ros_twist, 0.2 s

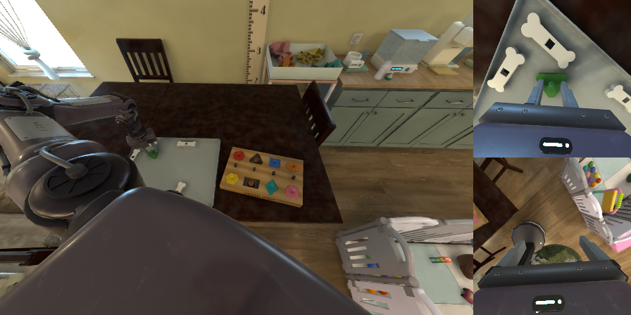R 430 -407 301, 0 0 -100, 0 -100 0, 110. L 266 675 28, 0 0 -100, 89 -45 0, 34. Base. Head 35 55. Camera 113 43 668, 47 33 -82, 57 -82 0

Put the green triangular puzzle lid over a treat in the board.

right_twist: {linear: {x: 0.000, y: 0.000, z: 0.000}, angular: {x: 0.00, y: 0.00, z: 0.00}}
right_gripper: {position: 0.110}
left_twist: {linear: {x: 0.000, y: 0.000, z: 0.000}, angular: {x: 0.00, y: 0.00, z: 0.00}}
left_gripper: {position: 0.014}
cmd_vel: {linear: {x: 0.000, y: 0.000}, angular: {z: 0.00}}
head: {pan: 0.00, tilt: 0.00}
